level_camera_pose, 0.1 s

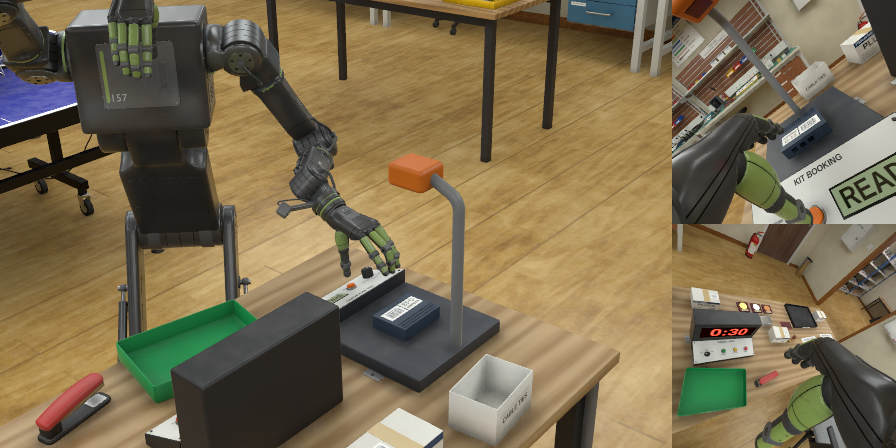R -345 438 1545, 0 100 0, 4 0 -100, 96, tips 15 -12 123, 21 106 124, 4 106 125, -13 107 122, -28 104 102. L 27 902 1598, 27 92 -27, -68 38 63, 96, tips 15 12 123, 21 -106 124, 4 -106 125, -13 -107 121, -27 -101 104. Camera 1748, -2 45 90, 100 4 0
R414609636500600500504500400096t500500500i500500500m500500500r500500500l500500500 L507726650527592473432538563096t500500500i500500500m500500500r500500500l500500500

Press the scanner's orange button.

L507729649l499497498
